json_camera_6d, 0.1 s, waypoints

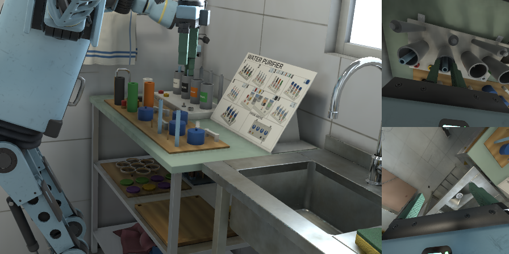R -7 -173 1252, -7 96 28, 19 -27 95, 110. L -8 -236 2195, -6 95 30, 43 29 -85, 27. Base. Camera 543, 6 -96 -28
{"right": {"position": [-0.007, -0.173, 1.252], "rotation": [-0.980, -0.115, 0.162, 0.188, -0.266, 0.945], "gripper": 0.110}, "left": {"position": [-0.008, -0.236, 2.195], "rotation": [0.900, -0.079, 0.429, 0.433, 0.292, -0.853], "gripper": 0.027}, "base": [0.000, 0.000, 0.000]}

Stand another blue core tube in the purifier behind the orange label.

{"right": {"position": [-0.007, -0.173, 1.251], "rotation": [-0.981, -0.113, 0.157, 0.183, -0.273, 0.944], "gripper": 0.110}, "left": {"position": [-0.007, -0.267, 2.180], "rotation": [0.900, -0.078, 0.430, 0.433, 0.290, -0.854], "gripper": 0.027}, "base": [0.000, 0.000, -0.001]}
